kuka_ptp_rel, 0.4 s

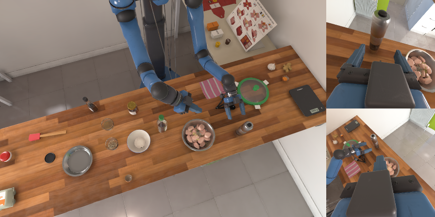R joints -2 69 67 44 -96 -35, 770 -34 413, 41 71 -57, 86 -51 -1, 0. L joints 5 30 87 7 -54 -1, 790 260 146, 89 -1 -45, 3 -100 8, 86. Torso joints 672. Base. Camera 1026 -277 1214, -37 10 -92, 31 95 -2

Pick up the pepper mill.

R: PTP_REL {A1 -0.22, A2 0.68, A3 -0.98, A4 0.18, A5 -0.01, A6 -0.75}
R: GRIP(0.3)
L: PTP_REL {A1 1.01, A2 2.36, A3 -5.63, A4 0.89, A5 4.84, A6 -5.49}
